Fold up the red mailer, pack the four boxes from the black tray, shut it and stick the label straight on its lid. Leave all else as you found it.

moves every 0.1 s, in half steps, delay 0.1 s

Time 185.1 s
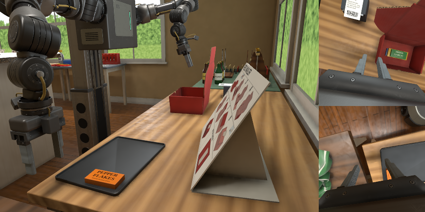C515 R429571378500600500536500593074e405470426 L546538601533594489468500405030e552443653

hold
hold
R525500490
R551500481
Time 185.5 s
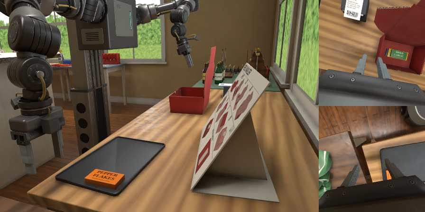C515 R429571378500600500536500593074e407471426 L546538601532594489468500405030e552443653

R565500478
R557500480
R534500488
hold
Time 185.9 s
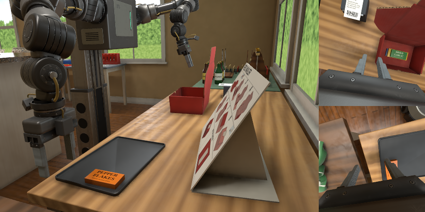C515 R441571374500600500536500593074e419475426 L547539601532594489468500405030e552443653

hold
hold
R502500500500502500500
R489500504
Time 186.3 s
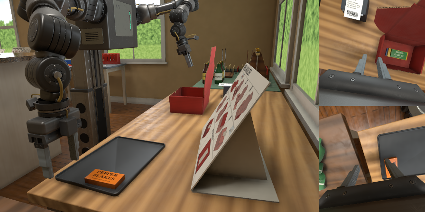C515 R441571374500600500536500593074e419475426 L546538601533594489468500405030e552443653

R462500515500500500500
R439498521
R435498524
R452498517
